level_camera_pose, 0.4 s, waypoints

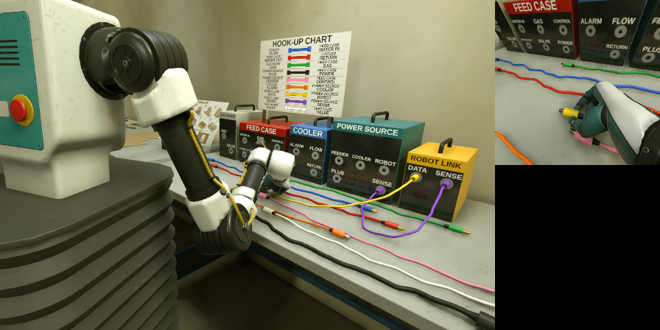R 70 362 943, -48 78 41, 65 0 76, 3, tips 16 34 123, 16 60 124, 6 43 64, -9 41 57, -22 42 52. Base. Camera 377, 1 28 96, 100 -3 0
R518591486452578541565500576003t500500500i500500500m500500500r500500500l500500500 B500500500

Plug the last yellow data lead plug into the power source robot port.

R521577484451566557577502564000t500511496i502489496m500501498r499501498l500500499
